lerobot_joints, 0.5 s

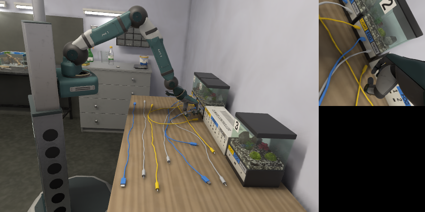R joints 29 51 103 -19 -21, 600 -294 32, 5 -27 -96, 97 -20 10, 6, tips 17 32 105, 18 62 106, 6 43 73. Torso joints 659. Base. Camera -175 -1076 491, 53 77 -35, 84 -54 8
{"j1.pos": 28.7, "j2.pos": 51.1, "j3.pos": 103.2, "j4.pos": -19.5, "j5.pos": -21.3, "grip.pos": 6, "thumb_x.pos": 17.4, "thumb_y.pos": 32.0, "thumb_z.pos": 104.7, "index_x.pos": 18.1, "index_y.pos": 61.9, "index_z.pos": 106.1, "middle_x.pos": 6.1, "middle_y.pos": 43.1, "middle_z.pos": 73.2, "t1.pos": 659.2, "forward.pos": 0.0, "left.pos": 0.0, "turn_left.pos": 0.0}

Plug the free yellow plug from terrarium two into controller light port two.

{"j1.pos": 29.8, "j2.pos": 52.1, "j3.pos": 108.1, "j4.pos": -31.6, "j5.pos": 13.8, "grip.pos": 9, "thumb_x.pos": 17.4, "thumb_y.pos": 30.0, "thumb_z.pos": 106.7, "index_x.pos": 17.1, "index_y.pos": 63.9, "index_z.pos": 108.1, "middle_x.pos": 6.5, "middle_y.pos": 43.2, "middle_z.pos": 74.0, "t1.pos": 659.2, "forward.pos": 0.0, "left.pos": 0.0, "turn_left.pos": 0.0}
